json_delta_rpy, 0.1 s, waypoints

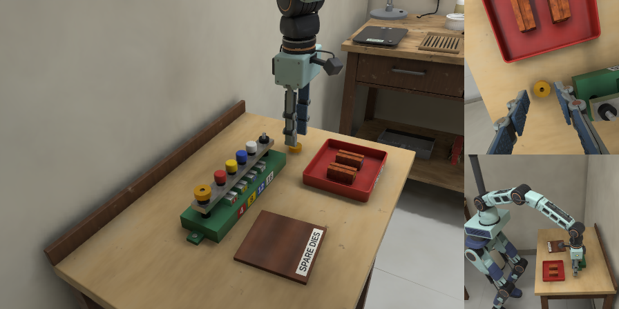R 672 -167 53, -1 0 -100, -33 94 0, 44. Base. Camera 200 350 465, 67 -48 -56, -62 -78 -7

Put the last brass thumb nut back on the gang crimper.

{"arm": {"position": {"x": 0.1, "y": 1.2, "z": -1.6}, "rotation": {"roll": 0.0, "pitch": -0.2, "yaw": 0.8}}, "base": {"forward": 0.2, "left": 0.0, "turn_left": 0.0}}
